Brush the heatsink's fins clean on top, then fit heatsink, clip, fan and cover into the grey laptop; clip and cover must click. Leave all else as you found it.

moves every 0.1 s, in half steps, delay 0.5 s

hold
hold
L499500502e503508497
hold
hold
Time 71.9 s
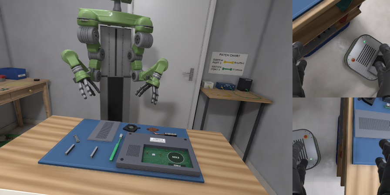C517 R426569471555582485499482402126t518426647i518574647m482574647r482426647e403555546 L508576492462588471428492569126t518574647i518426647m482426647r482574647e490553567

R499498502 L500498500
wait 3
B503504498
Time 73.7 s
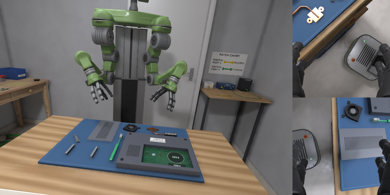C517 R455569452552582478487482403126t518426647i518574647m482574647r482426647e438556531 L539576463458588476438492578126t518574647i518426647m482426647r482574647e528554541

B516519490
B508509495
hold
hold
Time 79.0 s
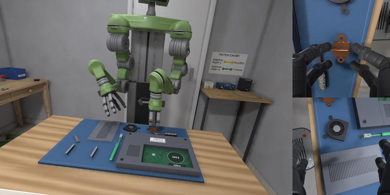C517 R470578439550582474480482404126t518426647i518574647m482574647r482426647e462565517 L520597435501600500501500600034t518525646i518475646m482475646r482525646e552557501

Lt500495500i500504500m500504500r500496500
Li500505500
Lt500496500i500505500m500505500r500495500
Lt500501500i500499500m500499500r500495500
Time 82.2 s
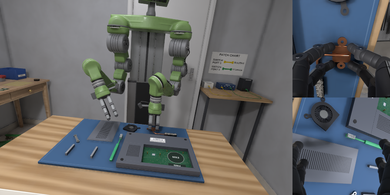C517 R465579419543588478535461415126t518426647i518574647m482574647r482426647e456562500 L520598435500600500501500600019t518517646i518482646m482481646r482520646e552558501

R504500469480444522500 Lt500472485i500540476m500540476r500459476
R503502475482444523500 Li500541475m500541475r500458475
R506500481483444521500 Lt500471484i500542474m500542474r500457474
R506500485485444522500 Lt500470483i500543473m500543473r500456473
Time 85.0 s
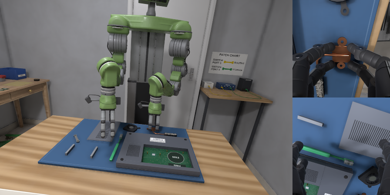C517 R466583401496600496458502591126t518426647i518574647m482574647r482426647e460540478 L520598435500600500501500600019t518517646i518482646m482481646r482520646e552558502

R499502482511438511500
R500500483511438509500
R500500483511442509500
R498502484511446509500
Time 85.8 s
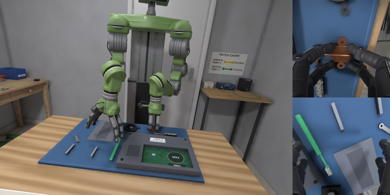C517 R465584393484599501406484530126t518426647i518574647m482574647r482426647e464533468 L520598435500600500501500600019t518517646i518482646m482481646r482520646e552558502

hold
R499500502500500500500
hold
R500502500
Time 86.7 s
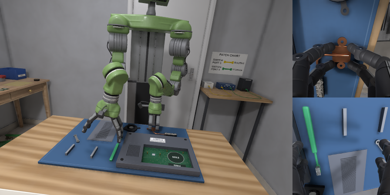C517 R464585391480598502402480508126t518426647i518574647m482574647r482426647e464531466 L520598435500600500501500600019t518517646i518482646m482481646r482520646e552558502

R497524501
R488514504
R479506504
R473498504
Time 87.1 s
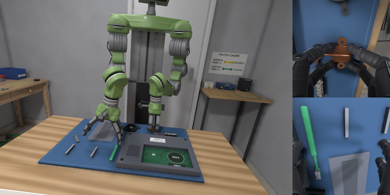C517 R464590391480598502402480508126t518426647i518574647m482574647r482426647e464535466 L520598435500600500501500600019t518517646i518482646m482481646r482520646e552558502

R475494503
R484484502
R495476502
R501480503
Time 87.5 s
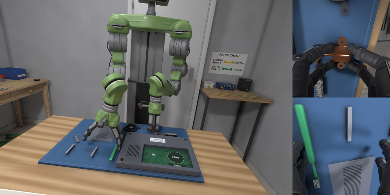C517 R463595391480598502402480508126t518426647i518574647m482574647r482426647e463537467 L520598435500600500501500600019t518517646i518482646m482481646r482520646e552558502

hold
hold
hold
hold
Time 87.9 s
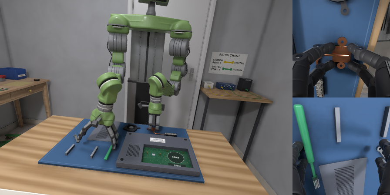C517 R458592392481598502402480508126t518426647i518574647m482574647r482426647e462535467 L520598435500600500501500600019t518517646i518482646m482481646r482520646e552558502

hold
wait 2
R501494503t500506500i500495500m500495500r500506500
R501488503t500511500i500489500m500489500r500511500
R502486501498500499500t500511500i500489500m500489500r500512500
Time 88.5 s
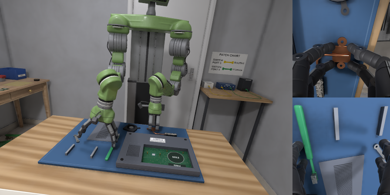C517 R459591392480598502402480508126t518426647i518574647m482574647r482426647e462535467 L520598435500600500501500600019t518517646i518482646m482481646r482520646e552558502

R504488501t500509500i500489500m500489500r500511500
R509490499495498496500t500507500i500489500m500489500r500511500
R515492495490498492500t500505500i500489500m500489500r500511500
R520494493487500490500t500505500i500489500m500489500r500511500
R522494494487500490500t500506500i500489500m500489500r500511500
R524496494485498490500t500508500i500489500m500489500r500511500
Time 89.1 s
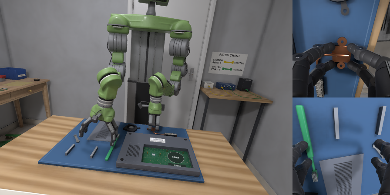C517 R459589392481598501402481508106t518439647i518561647m482561647r482439647e462534468 L520598435500600500501500600019t518517646i518482646m482481646r482520646e552558502

R525496493486498488500t500508500i500489500m500489500r500511500
R526498493486498488500t500509500i500489500m500489500r500512500
R525496493486498488500t500509500i500488500m500488500r500512500
R522496494486498488500t500509500i500488500m500488500r500512500
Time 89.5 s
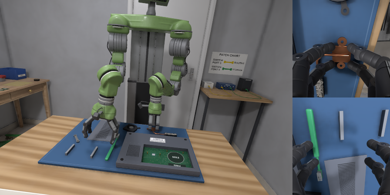C517 R463588390487599493401487509086t518446647i518548647m482548647r482453647e462536470 L520598435500600500501500600019t518517646i518482646m482481646r482520646e552558502

R519496495487500488500t500510500i500487500m500487500r500513500
R517498496490500492500t500512500i500488500m500488500r500512500
R512500498493500495500t500512500i500494500m500494500r500506500
R510498497493500495500t500513499i500495499m500495499r500504499
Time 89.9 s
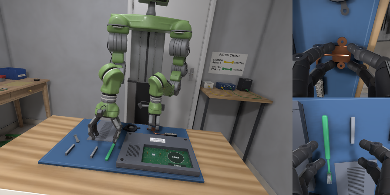C517 R468587388495598483400497508061t518457647i518534647m482534647r482466647e462540474 L520598435500600500501500600019t518517646i518482646m482481646r482520646e552558502

R509498499495500496500t500505499i500492498m500492498r500508498
Rt500516494i500473489m500473489r500526489
Rt500504500i500500501m500500501r500500501
Rt500509498i500492497m500492497r500508497
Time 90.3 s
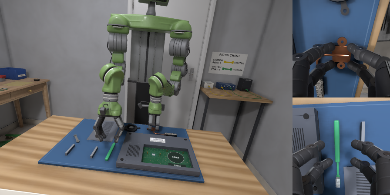C517 R472587387501597477400503508037t518469647i518522647m482522647r482479647e462542477 L520598435500600500501500600019t518517646i518482646m482481646r482520646e552558502

Rt500496503i500514505m500512504r500488504
Rt500496502i500511502m500510502r500490502
R500504496506500500500t500494502
R499510491514500502500i500506501m500506501r500494501
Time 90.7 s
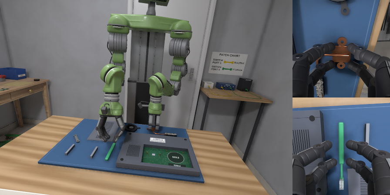C517 R473587386503597474400505508004t518485644i518505642m482507643r482493643e462543477 L520598435500600500501500600019t518517646i518482646m482481646r482520646e552558502

R499518482526500504500
R496526477535500503500
R497536480531500504500
R498542488518502503500
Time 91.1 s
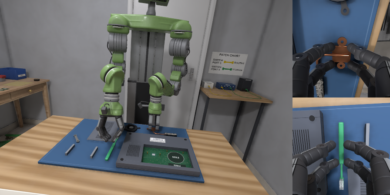C517 R473587386503597476400505508021t518481647i518518646m482518646r482482646e462542476 L520598435500600500501500600019t518517646i518482646m482481646r482520646e552558502

R501536498508502501500
R501522503
R500510504
hold
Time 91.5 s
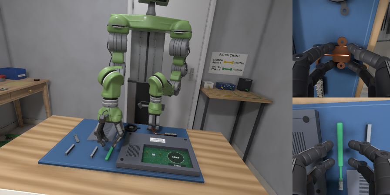C517 R472592383501600494400501508025t518480647i518520647m482520647r482480646e463536461 L520598435500600500501500600019t518517646i518482646m482481646r482520646e552558502

hold
hold
R500486500
R499472502
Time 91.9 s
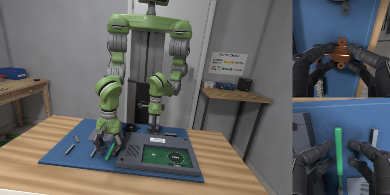C517 R472599382500600501400500509025t518480647i518520647m482520647r482480646e463537459 L520598435500600499501501600019t518517646i518482646m482481646r482520646e552558502

R501460507
R503466514500498500500
R504496512
R501530507
R500538504
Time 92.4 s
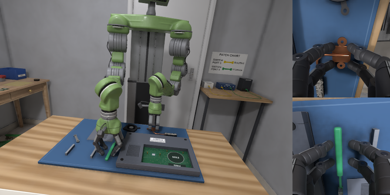C517 R472597382500600500400500509025t518480647i518520647m482520647r482480646e463536459 L520598435500600500501500600019t518517646i518482646m482481646r482520646e552558502

R499526502
R499512502
R499504502
hold
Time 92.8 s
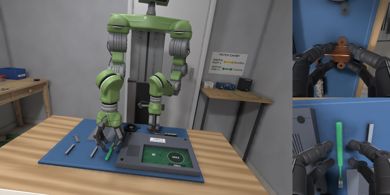C517 R473594384500600500400500508025t518480647i518520647m482520647r482480646e463536460 L520598435500600499501501600019t518517646i518482646m482481646r482520646e552558502

hold
Rt500503500i500497500m500497500r500502500
Rt500505500i500495500m500495500r500505500
Rt500505500i500495500
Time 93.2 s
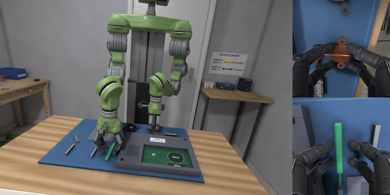C517 R473599384500600500400500508025t518480647i518520647m482520647r482480646e463538461 L520598435500600500501500600019t518517646i518482646m482481646r482520646e552558502

Rt500505500i500495500m500495500r500505500
Rt500505500i500495500m500495500r500505500
Rt500505500i500495500m500495500r500505500
Rt500503500i500499500m500494500r500505500
Rt500502499i500497499m500498499r500502499
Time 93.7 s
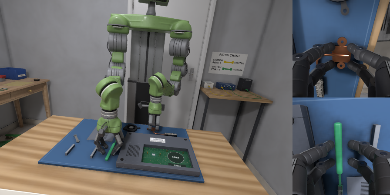C517 R473599384500600500400500508017t518484647i518517647m482517647r482483647e463538461 L520598435500600500501500600019t518517646i518482646m482481646r482520646e552558502

Rt500512494i500482492m500484492r500516492
Rt500521488i500468482m500470482r500529483
Rt500527484i500461475m500462476r500537476
hold
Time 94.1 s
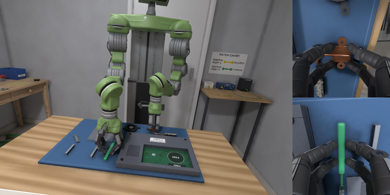C517 R473599384500600500400500508010t518488647i518514647m482513647r482487647e463538461 L520598435500600500501500600019t518517646i518482646m482481646r482520646e552558502

Rm500464477
hold
Rr500535478
hold
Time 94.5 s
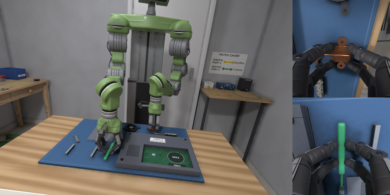C517 R473599384500600500400500508006t518490646i518512646m482511646r482489645e463538461 L520598435500600500501500600019t518517646i518482646m482481646r482520646e552558502

hold
R502484501
R500466500
R498440499499500502500
R491424494496502505500 L501500503
R473422476485504511500 L501488503
R453436455475506520500 L502468501
R439454437465508527500 L503438497498500499500
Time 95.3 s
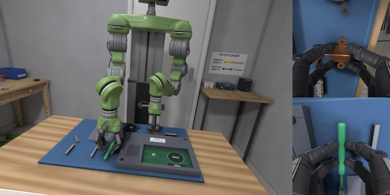C517 R473594384500600500400500508006t518490646i518512646m482511646r482489645e463537460 L520598435500600500501500600019t518517646i518482646m482481646r482520646e552558502

R435464426458510529500 L510420491497502497500
R436462423453510526500 L533428472490508487500
R443454423449508525500 L554450451483514478500
R451444424448506522500 L572472434479518472500e497482486
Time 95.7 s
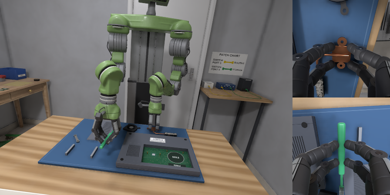C517 R467581378493599490401494511006t518490646i518512646m482511646r482489645e463532460 L520596435500600500501500600019t518517646i518482646m482481646r482519646e552556501

R459438425447504520500e499514502 L578484424475520471500e499496487
R466428428444502516500e497520507 L578486419474522468500e500500494
R475420434443500514500 L576482418473524465500
R483412439444498512500 L573476420473524465500
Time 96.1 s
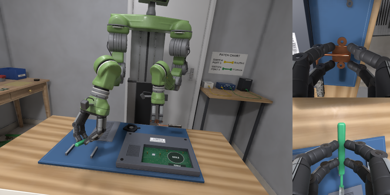C517 R454573362474589462404481522006t518490646i518512646m482511646r482489645e463536460 L526582429508599493507507600019t518517646i518482646m482481646r482519646e551548499

R493406443442494509500 L570470418473524465500
R502404451443490507500 L566464417474524464500
R510402459444486505500 L562458415472526463500
R522398468444484505500 L558452415472526463500
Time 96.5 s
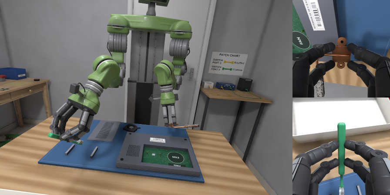C517 R446556344463561430407481532006t518490646i518512646m482511646r482489645e462540461 L545578410529592472527520594019t518517646i518482646m482481646r482519646e551547496

R531398476445480504500 L551448415473528461500
R541400484445476502500 L545442415473528459500
R546402493448472501500 L538436416471530458500
R554406505452468500500 L529432417471532458500
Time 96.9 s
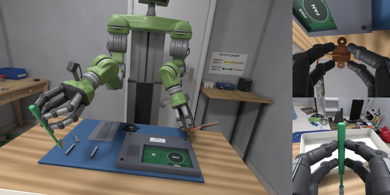C517 R446535333467529410406489531006t518490646i518512646m482511646r482489645e462544461 L559570392543576451549526583019t518517646i518482646m482481646r482519646e551550493

R558412512456466502500 L521432422471530458500
R548434515465472501500 L510444442477524467500
R533458513478480500500e496486509 L504462463483518478500e502508494
R524474514485486500500 L500470474487514484500e502502494
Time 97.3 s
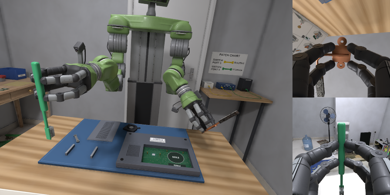C517 R454517329480498402402497520006t518490646i518512646m482511646r482489645e461547462 L568560376549555433568523569019t518517646i518482646m482481646r482519646e552553489

R521474513487488501500 L498474478489512485500
R523476513487488501500 L500476478491510486500
R524474514487484501500 L501474477491512486500
R535468525484478502500 L495462470487516480500
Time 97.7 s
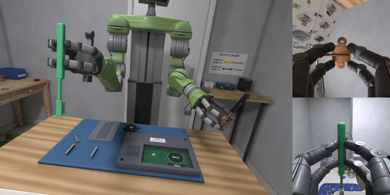C517 R464502331499475403400499502006t518490646i518512646m482511646r482489645e460547464 L571548363547533418583514554019t518517646i518482646m482481646r482519646e553554486

R554458537479468504500e495440517 L490450461481522471500
R566456544476462506500e498492506 L484442455478526463500e503506486
R572462551475458507500e497510501 L476438454476530458500e507496483
R579462562475454509500e497514501 L464432455472534457500e504490489
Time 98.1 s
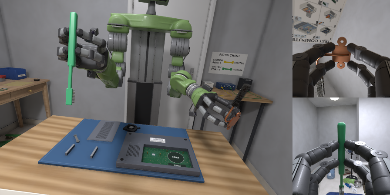C517 R469496334508465407400498493006t518490646i518512646m482511646r482489645e460535468 L571542356542521412589507545019t518517646i518482646m482481646r482519646e553554484

R581474571478452511500 L455440462473534455500
R578482574481452514500e497532497 L452444470473534455500
R567494570486456514500 L454454481475530460500
R556502564488460514500 L457464489477526465500
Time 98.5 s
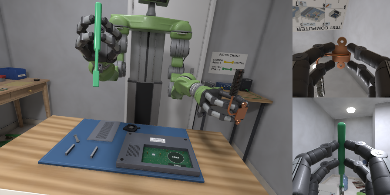C517 R483488344533451419406491467006t518490646i518512646m482511646r482489645e459528471 L566529346527497404595487527019t518517646i518482646m482481646r482519646e554555481

R553508567490462515500e499504493 L453470494477528465500e510416487
R554518574490458520500e497528492 L444472501475532460500e509438478
R557530583492456525500e496534494 L433482505474536457500
R553542584495454528500 L433492512472536457500
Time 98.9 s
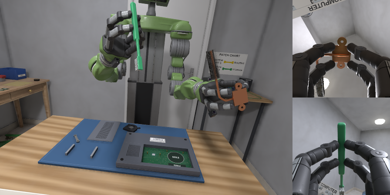C517 R498485357557447437420480444006t518490646i518512646m482511646r482489645e459533472 L557519340504478403593464512019t518517646i518482646m482481646r482519646e556549477

R546548583498456532500 L433498521471538454500
R539558585499458534500i500462474 L437506528471538454500
R531566584500460537500 L441514534472538457500
R523572578502462538500 L445522540471538458500
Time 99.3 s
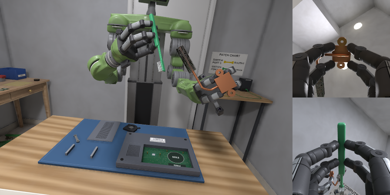C517 R511491374581455463446466423006t518490646i518512646m482511646r482489645e459537473 L543513340472463411578438501019t518517646i518482646m482481646r482519646e558536474

R512576572503466540500 L452532545470538458500
R504578564503470540500 L458542550470540458500
R499570551503476536500 L468550554470540458500
R497552535502484527500 L475558557471540460500
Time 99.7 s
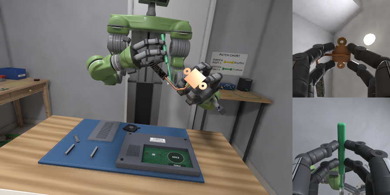C517 R518502390595473485474458413006t518490646i518512646m482511646r482489645e458538474 L531515345442461428558418498019t518517646i518482646m482481646r482519646e560536467

R496528522500490515500 L485562559470540462500
R498510510500496506500 L494566558472540463500
L501560552474536468500
R501498503 L504544538481526477500
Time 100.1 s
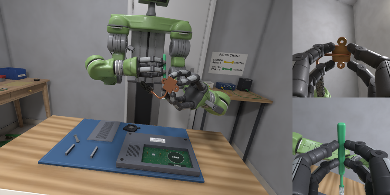C517 R520520404600502506506459409006t518490646i518512646m482511646r482489645e458538475 L520525357413473459528404506019t518517646i518481646m482481646r482519646e563536460

R500498504499498502500 L504524523488516487500
L502508512496508494500
R499498502500500500500
R499498502
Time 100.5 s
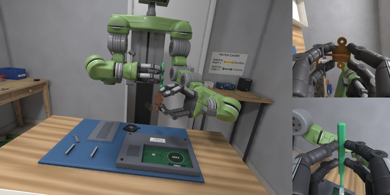C517 R519523405599506508510459409006t518490646i518512646m482511646r482489645e457538475 L519539368401490486507402519019t518517646i518481646m482481646r482519646e567534453

hold
hold
hold
L499496504
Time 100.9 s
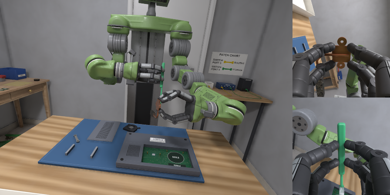C517 R519523406599507509511459409006t518490646i518512646m482511646r482489645e458538475 L520541370401494491504403522019t518517646i518481646m482481646r482519646e568533451

L498496506
hold
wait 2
R498512506498500499500
R494526510497500501500
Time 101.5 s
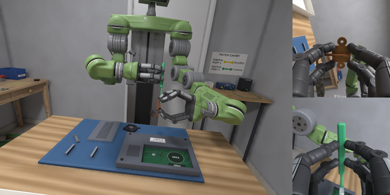C517 R519523406599507509511459409006t518490646i518512646m482511646r482489645e458538475 L519541370401494491504403522019t518517646i518481646m482481646r482519646e568533451

R490546515495500502500
R486556518493500501500
R481544514
R478520506497500501500
R484504491
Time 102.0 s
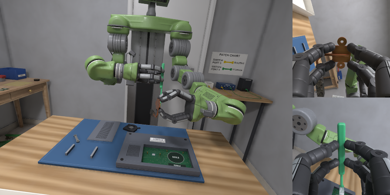C517 R518526407599507509511458410006t518490646i518512646m482511646r482489645e457539476 L519541370401493491504403522019t518517646i518481646m482481646r482519646e568533451

R496496477
R503488454
R506482438
R505482439
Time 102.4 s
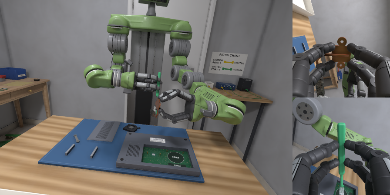C517 R515534408599508508511455411006t518490646i518512646m482511646r482489645e457542479 L519541370401493491505403522019t518517645i518481646m482481647r482519646e568533451

R502488458
R500496496
R497502529
R494510558
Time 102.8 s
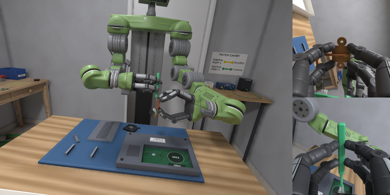C517 R516532398599508509512456411006t518490646i518512646m482511646r482489645e456539470 L519541370401493491505403522019t518516645i518481646m482481647r482519646e568533451

R491514572
R494514564
R495510545
R498502510
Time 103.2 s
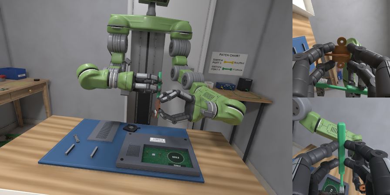C517 R516531396599508509511456411006t518490646i518512646m482511646r482489645e456538468 L519541370401493491505403522019t518516645i518481646m482481647r482519646e568534452

R501494477
R504486448
R505482433
R504484441
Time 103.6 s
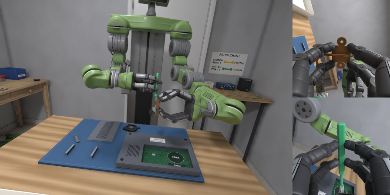C517 R514534409599508508511455411006t518490646i518512646m482511646r482489645e456542479 L519541371401493491505403522019t518516645i518481646m482481647r482519646e568534451

R503488460
R500496496
R497502529
R494510558
